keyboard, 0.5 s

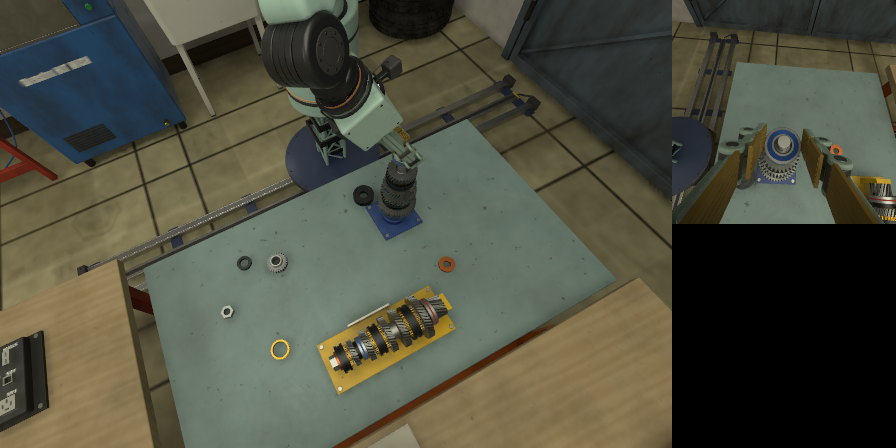R 108 564 449, 50 84 20, 37 0 -93, 53. Camera 1618, -7 90 44, 100 7 0

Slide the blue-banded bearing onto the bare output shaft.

> d1 f38 x11
